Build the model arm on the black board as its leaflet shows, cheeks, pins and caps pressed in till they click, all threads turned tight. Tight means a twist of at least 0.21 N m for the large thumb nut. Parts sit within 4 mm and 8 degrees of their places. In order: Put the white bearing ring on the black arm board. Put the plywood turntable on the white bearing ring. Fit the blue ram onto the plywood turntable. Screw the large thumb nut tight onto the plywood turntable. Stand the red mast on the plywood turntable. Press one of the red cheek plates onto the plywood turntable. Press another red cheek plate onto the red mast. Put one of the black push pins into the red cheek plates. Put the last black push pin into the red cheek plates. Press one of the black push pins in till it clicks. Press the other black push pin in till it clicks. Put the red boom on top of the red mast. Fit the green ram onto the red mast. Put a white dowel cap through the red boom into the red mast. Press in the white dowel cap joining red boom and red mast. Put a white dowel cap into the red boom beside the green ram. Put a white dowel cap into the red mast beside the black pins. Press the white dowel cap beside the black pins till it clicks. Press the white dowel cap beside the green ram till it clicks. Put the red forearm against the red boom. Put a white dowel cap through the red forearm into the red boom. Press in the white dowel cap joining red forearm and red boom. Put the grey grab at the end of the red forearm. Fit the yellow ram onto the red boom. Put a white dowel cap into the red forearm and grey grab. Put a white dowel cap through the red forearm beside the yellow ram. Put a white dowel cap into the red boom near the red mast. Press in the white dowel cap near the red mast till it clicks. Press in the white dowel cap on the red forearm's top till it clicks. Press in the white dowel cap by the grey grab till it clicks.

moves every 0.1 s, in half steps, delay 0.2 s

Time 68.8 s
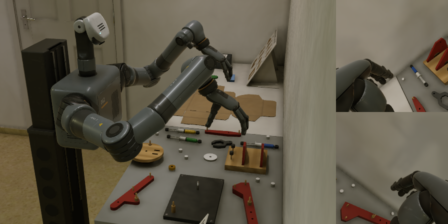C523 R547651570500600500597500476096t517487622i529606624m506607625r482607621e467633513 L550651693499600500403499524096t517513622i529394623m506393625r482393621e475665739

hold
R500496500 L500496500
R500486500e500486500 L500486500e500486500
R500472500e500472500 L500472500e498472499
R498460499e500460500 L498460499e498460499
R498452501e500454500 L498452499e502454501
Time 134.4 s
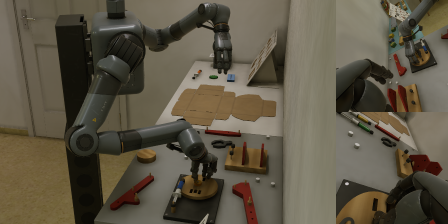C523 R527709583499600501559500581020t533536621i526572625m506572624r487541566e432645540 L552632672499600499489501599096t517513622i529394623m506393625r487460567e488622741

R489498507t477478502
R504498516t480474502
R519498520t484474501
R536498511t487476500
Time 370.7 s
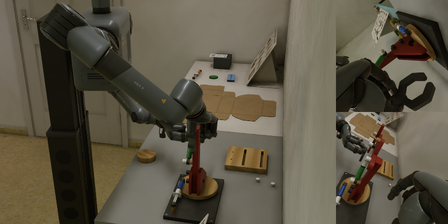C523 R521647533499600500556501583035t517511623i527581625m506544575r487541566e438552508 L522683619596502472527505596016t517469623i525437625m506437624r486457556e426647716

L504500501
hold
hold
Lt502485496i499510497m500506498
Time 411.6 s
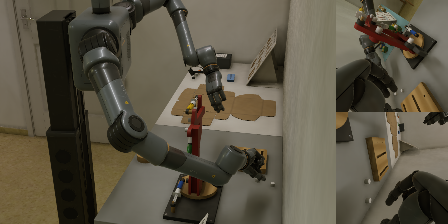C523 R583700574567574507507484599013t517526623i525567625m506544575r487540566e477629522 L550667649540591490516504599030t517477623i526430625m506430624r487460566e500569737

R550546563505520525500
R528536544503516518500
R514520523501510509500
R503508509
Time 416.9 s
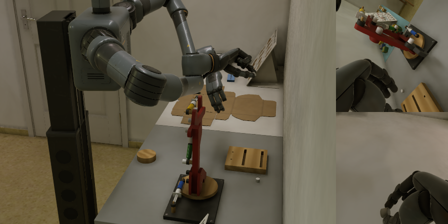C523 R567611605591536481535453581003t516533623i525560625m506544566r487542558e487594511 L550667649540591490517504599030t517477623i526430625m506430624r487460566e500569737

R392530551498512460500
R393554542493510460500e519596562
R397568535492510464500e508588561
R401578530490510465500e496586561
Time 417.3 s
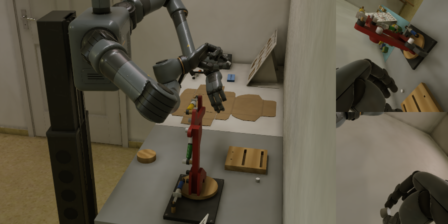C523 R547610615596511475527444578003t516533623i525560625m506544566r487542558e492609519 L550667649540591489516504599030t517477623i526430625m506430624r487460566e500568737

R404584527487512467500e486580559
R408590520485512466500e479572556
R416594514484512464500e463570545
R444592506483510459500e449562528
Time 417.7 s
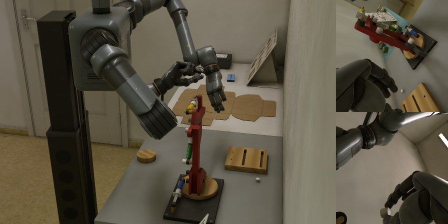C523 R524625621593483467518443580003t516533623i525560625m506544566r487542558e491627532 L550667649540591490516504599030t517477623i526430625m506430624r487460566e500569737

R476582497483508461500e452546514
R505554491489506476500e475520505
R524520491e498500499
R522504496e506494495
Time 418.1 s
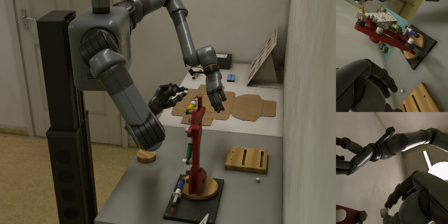C523 R512644622579451464508450586003t516533623i525559625m506544566r487542558e482641539 L550667649540591489517504599030t517477623i526430625m506430624r487460566e500569737

R511502499t502505499i500495498e503498497
Rt502503500i500496499m500500501r500500501e501500498
Rr500499502
Rt501504499m500500502
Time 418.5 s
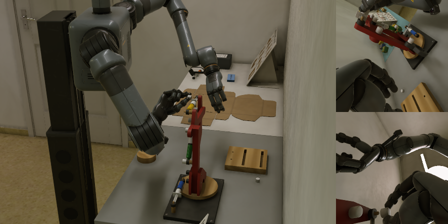C523 R515645621579450464508450586003t516533623i525559625m506544566r487542558e482640539 L550668649540591489516504599030t517477623i526430625m506430624r487460566e500569737

hold
R502500501
R504500499
R509498499
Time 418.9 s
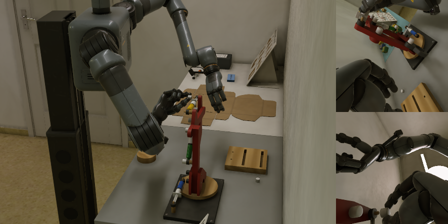C523 R515645621579450464508450586003t517532623i525560625m506544568r487541560e482640539 L550667649540591489517504599030t517477623i526430625m506430624r487460566e500568737

R509498499
R507500498
hold
R502500499
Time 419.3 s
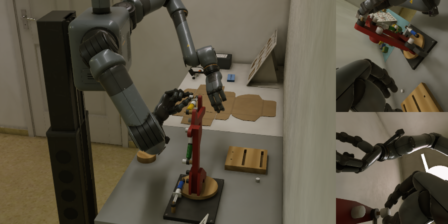C523 R517644621579450464508450586003t517532623i525560625m506544568r487541560e483639538 L550667649540591489516504599030t517477623i526430625m506430624r487460566e500568737

R504500499
R504500499
R504498499
R505498497
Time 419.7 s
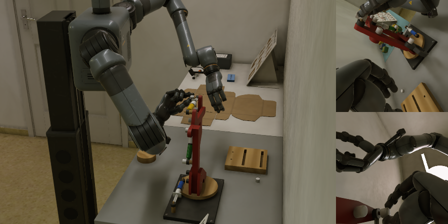C523 R518645620579450464508450586003t517532623i525560625m506544568r487541560e483639538 L550667649540591489516504599030t517477623i526430625m506430624r487460566e500568737

R504500499
hold
R500500500
hold
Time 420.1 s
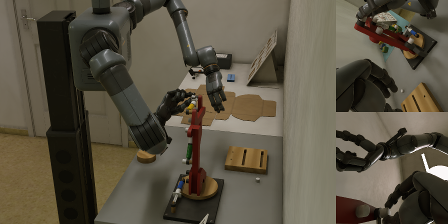C523 R519644620579450464508450586003t517532623i525560625m506544568r487541560e483639538 L550667649540591489516504599030t517477623i526430625m506430624r487460566e500568737

hold
Rt501502499i500498499
Rt500501500i500499500
Rt500499500i500501500
Rt500498500i500502500
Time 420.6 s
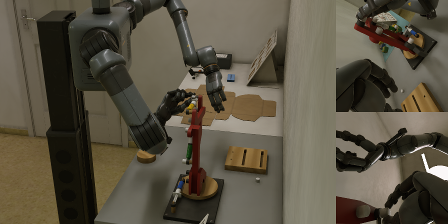C523 R519644620579450464508450586004t516532623i525560625m506544568r487541560e483639538 L550667649540591489516504599030t517477623i526430625m506430624r487460566e500568737

Rt500498500i500502500
Rt500497500i500503500
Rt500496500i500505500m500500502r500500502
Rm500500505r500499504
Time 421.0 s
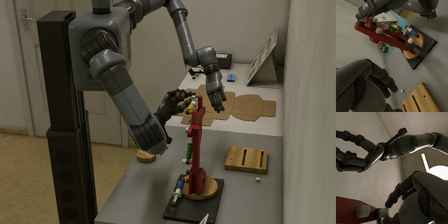C523 R519644620579450464508450586007t516530623i525562625m506544568r487541560e483639538 L550667649540591489516504599030t517477623i526430625m506430624r487460566e500568737

Rm500500505r500499505
Rm500500504
Rm500500503r500500503
hold
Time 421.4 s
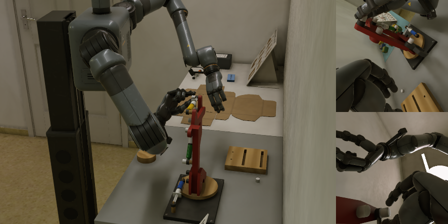C523 R519644620579450464508450586012t516527623i525567625m506544573r487540565e483639538 L550667649540591489516504599030t517477623i526430625m506430624r487460566e500568737

hold
R483510507 L514514475505494510500
R469520513 L528528450510488522500
R469522513 L533534435515484526500
R474520511 L533536428519480527500
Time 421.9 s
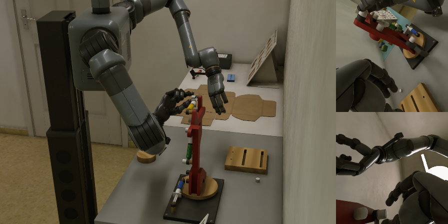C523 R516646622579450464508450586012t516527623i525567625m506544575r487540567e483640539 L552670646535593493513503599030t517477623i526430625m506430624r487460566e503569734

R476514509 L533536441519482527500e564488388
R484508505 L534532479508486521500e534508437
L531528514497486516500e508544502
R498502506 L534528531493486515500e497564529
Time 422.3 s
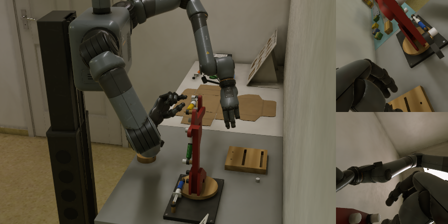C523 R510650623579450463508450586012t516527623i525567625m506544575r487540567e479644543 L560679633514599509500491600030t517477623i526430625m506430624r487460566e521567709

L535528536493488517500
R499500502 L536528538491490514500
R499500498 L532524539489492509500
L521514527492496506500
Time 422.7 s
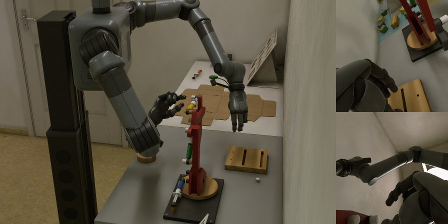C523 R510650625579450464508450586012t516527623i525567625m506544575r487540567e479644543 L566685640503600505492496600030t517477623i526430625m506430624r487460566e520579714

L509504513497498503500
hold
L500500500
hold
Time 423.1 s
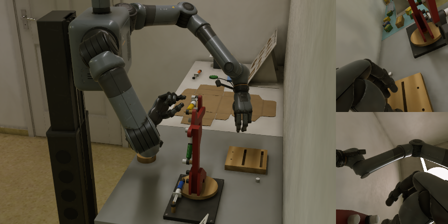C523 R510650624579450464508450586012t516527623i525567625m506544575r487540567e479644543 L570687645499600500489500599030t517477623i526430625m506430624r487460566e518588718

hold
hold
hold
B499500495
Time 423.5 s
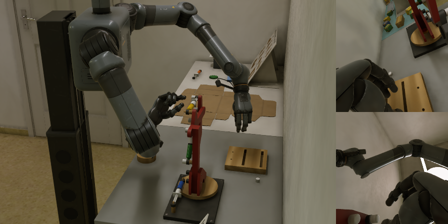C523 R510650624579450464508450586012t516527623i525567625m506544575r487540567e479644543 L570688644499600500489500599030t517477623i526430625m506430624r487460566e518588718

B496500483
B491500466
R497500497 L497498495 B487501450
B485501439
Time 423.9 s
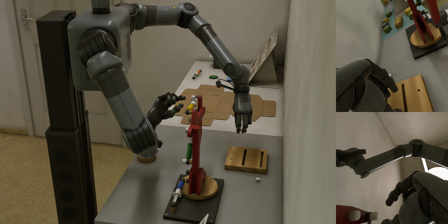C523 R509650622578450461511450586012t516527623i525567625m506544575r487540567e477644542 L569688641499600500492500600030t517477623i526430625m506430624r487460566e518588717

B484501434
B483501433
B483501435
B485501443
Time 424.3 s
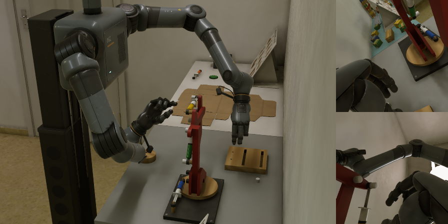C523 R498650606568450446529450582012t516527623i525567625m506544575r487540567e449644535 L561687611499600500513500599030t517477623i526430625m506430624r487460566e528588696

B488501455
B492500470
B496500487
L505502504
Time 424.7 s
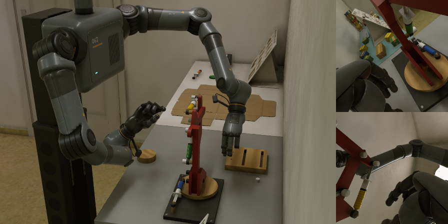C523 R489650598560450437539450577012t516527623i525567625m506544575r487540567e432644534 L552687594499600501527500596030t517477623i526430625m506430624r487460566e531588683

hold
hold
hold
hold
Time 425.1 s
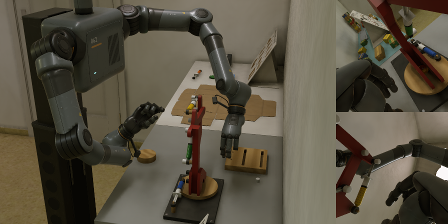C523 R489650598559450436540450577012t516527623i525567625m506544575r487540567e429644534 L552688594499600500528500596030t517477623i526430625m506430624r487460566e531588681

hold
hold
hold
Lt500502501i501496501m500502499
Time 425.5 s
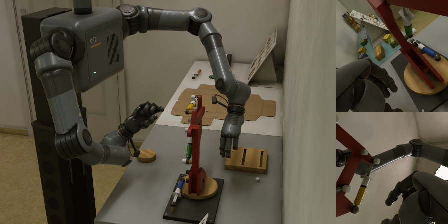C523 R488650597559450436540450577012t516527623i525567625m506544575r487540567e429644534 L551688594499600500528500596030t517477623i526430625m506430624r487460566e531588682

Lt499512502i501486502m500514490
Lt500525501i503474501m500521475
Lt500531498i503472498m500523458
Lt501525497i502479497m500512464
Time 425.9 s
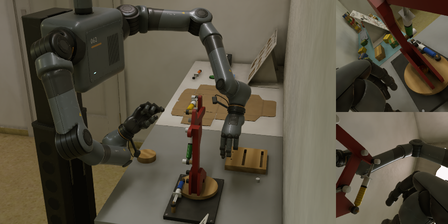C523 R488650597559450436540450577012t516527623i525567625m506544575r487540567e429644534 L551688594499600500528500596042t516488625i527416627m506444613r487460566e531588682

Lm500504478
hold
Lm500500497
R501500498 Lt500499500i500505501
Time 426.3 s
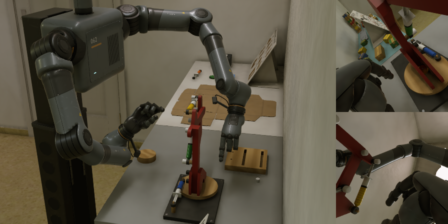C523 R488650597559450436540450577012t516527623i525567625m506544575r487540567e429644534 L551688593499600500528500596070t517512622i529395624m506456577r487460566e531588682

R504508480510498507500 L504502501500498500500t500494502i499511502
R509518459522494517500 L510506503502494501500t500488502i499513501
R512530435532486525500 L514510502502492501500t500484501i499512500
R516538413541482529500 L516512501502490499500i499510499
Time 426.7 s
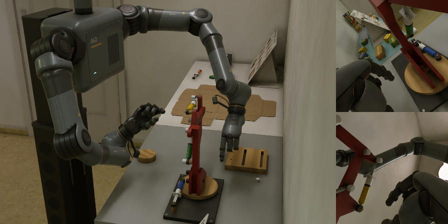C523 R490652593563459434542446573012t516527623i525567625m506544575r487540567e427643531 L552688594499600501526499597060t517507624i528405625m506456575r487460566e531588681

R519544405547480531500 L518514501502488499500t499491500i499510500
R519548403549478532500 L524516503502486499500t499490500i499512500
R521552406546476533500 L526520504502484499500t500487500i499512500
R523552406546478533500e478422443 L529522503501482496500t500490500i499512500
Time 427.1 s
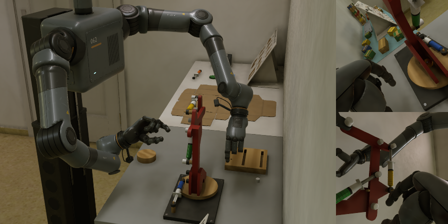C523 R494664573578498438546434559012t516527623i525567625m506544575r487540567e418632517 L557691594499600503517497599038t517492624i527419625m506456575r487460566e531589679

R526552410545480537500 L530522503501482496500t500492500i499505500
R529550413542480540500 L532522499499482496500t500493500i500505500
R532546416541482542500 L532522499499482496500t500496500i500501500
R531544420539484543500 L534520500499482498500t500497499i499509499m500500499
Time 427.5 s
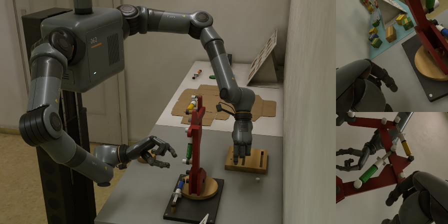C523 R500677554582539458556430545012t516527623i525567625m506544575r487540567e414614506 L563696595501600504503496600022t517481624i526429625m506456575r487460566e531591676

R526536430532486537500 L533518502496484499500t500499500i500501500
R521526446527490527500 L535518502496484499500t500497499i500502499e498514487
R513514466518494516500 L535518502498486499500t501487497i499509497m500500498r500500498
R504506487508498509500 L534516504498486499500t500498500i500499500m500500501r500500501
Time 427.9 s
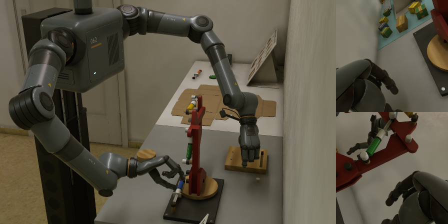C523 R506686539571568480570437534012t516527623i525567625m506544575r487540567e413601502 L571701595501600502490498599016t517477624i525433625m506456574r487460566e531594673

R501502496 L532518506498486499500t500495499i499505499m500500499r500500499
L532518506498488499500t499505502i500494502m500500501r500500501
L528520504498490501500
L524522505498492501500t500503501
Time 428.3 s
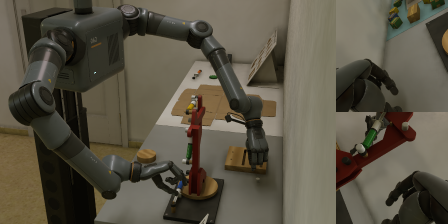C523 R506687537568571483572439533012t516527623i525567625m506544575r487540567e413599501 L577704596501600501481499598008t517471623i525437624m506456574r487460566e530598672

L518522503500492500500
L513520504500492500500
L508516502
L507512504500496500500
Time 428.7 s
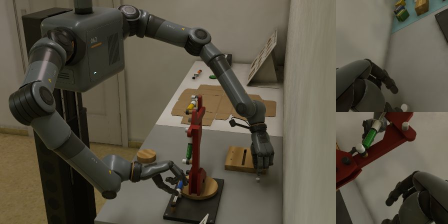C523 R506687537568571483572439533012t516527623i525567625m506544575r487540567e413599501 L582709597500600500475500597014t517475624i525433625m506456575r487460567e529605669

L504508501
hold
L502500501
L502500501
